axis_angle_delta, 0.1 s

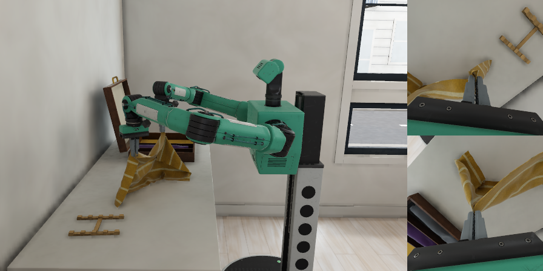R 582 -122 246, 0 1 -100, 49 87 1, 2. L 664 229 230, 1 0 -100, 85 53 1, 3. Base. Camera 405 1667 686, -2 -97 -25, -100 1 2

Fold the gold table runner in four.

right position: 1.2 -1.3 0.6; rotation: -0.01 -0.03 1.00 9.2; gripper: 0.4
left position: -1.2 -0.2 1.1; rotation: 0.00 0.01 1.00 4.5; gripper: 0.0
base: 0.0 0.0 0.0
